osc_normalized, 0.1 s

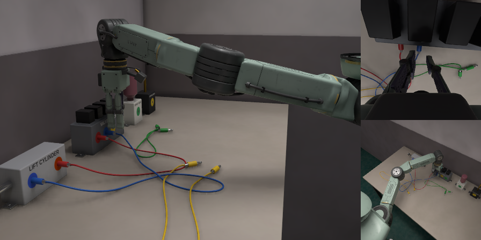R 857 -24 80, 0 0 -100, 7 -100 0, 26. Base. Camera 408 936 380, 26 -93 -28, -96 -27 0

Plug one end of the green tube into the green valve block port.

[-0.036, -0.069, 0.014, -0.002, -0.003, 0.208, 0.57, 0.000, 0.000, 0.000]
